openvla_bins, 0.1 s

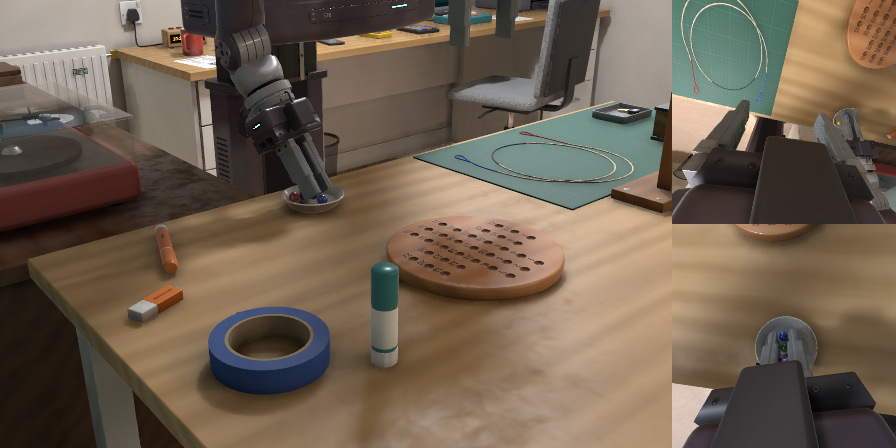R -29 -53 1048, 46 89 0, -61 32 -72, 15. L 210 -272 1056, 2 92 39, -74 27 -61, 94. Camera 383, -2 -92 -38

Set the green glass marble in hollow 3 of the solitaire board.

129 122 125 128 128 128 33 128 128 128 128 128 128 255
